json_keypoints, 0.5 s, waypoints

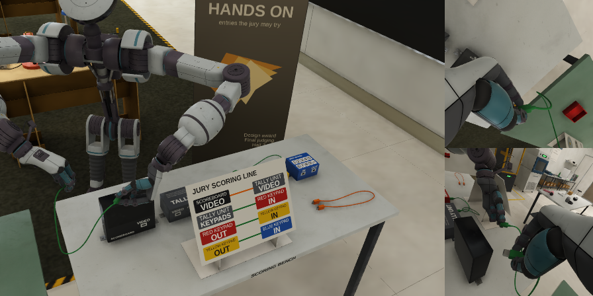R 716 110 327, -14 22 -96, 34 93 17, 8, tips 21 43 153, 30 72 155, 6 71 154. L 690 292 261, 40 -89 -20, -1 -22 97, 0, tips 22 -43 153, 24 -71 155, 8 -56 78. Base. Camera 1729 682 1268, -81 -3 -58, -9 99 6
{"right": {"points": [732.6, 83.3, 443.1, 711.1, 97.2, 325.0, 720.7, 123.4, 329.8], "thumb": [21.2, 42.9, 152.9], "index": [29.9, 72.1, 155.2], "middle": [5.9, 71.2, 154.0]}, "left": {"points": [641.7, 399.2, 284.9, 689.6, 289.6, 270.8, 689.9, 294.1, 251.2], "thumb": [22.0, -42.7, 152.7], "index": [24.3, -70.9, 154.7], "middle": [8.4, -55.6, 78.4]}, "base": [0.0, 0.0, 0.000]}

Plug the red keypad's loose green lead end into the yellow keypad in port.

{"right": {"points": [712.0, 93.0, 435.5, 689.9, 91.8, 317.2, 695.3, 111.1, 317.7], "thumb": [24.2, 65.9, 144.9], "index": [29.2, 55.1, 148.9], "middle": [6.3, 64.6, 151.2]}, "left": {"points": [618.3, 364.8, 302.2, 676.5, 259.5, 307.2, 674.5, 259.3, 287.3], "thumb": [25.0, -50.7, 150.7], "index": [25.3, -63.9, 152.8], "middle": [8.4, -55.1, 78.9]}, "base": [0.1, 0.0, 0.000]}
